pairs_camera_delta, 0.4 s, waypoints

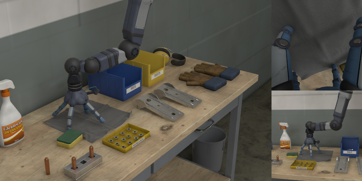R -249 129 1928, 3 91 41, -32 40 -86, 150, tips 0 -89 145, 115 0 129, 1 86 146, -114 0 130. Base. Camera 1848, -1 -90 -43

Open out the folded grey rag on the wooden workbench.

position x=+10 y=-31 z=-11 rotation rx=+0.7 ry=+0.8 rz=+1.9 grip=-10 thumb thumb_x=+0 thumb_y=+3 thumb_z=+2 index index_x=+0 index_y=+0 index_z=+0 middle middle_x=-1 middle_y=-18 middle_z=+1 ring ring_x=+0 ring_y=+0 ring_z=+0 | base forward=+0 left=+0 turn_left=+0.0
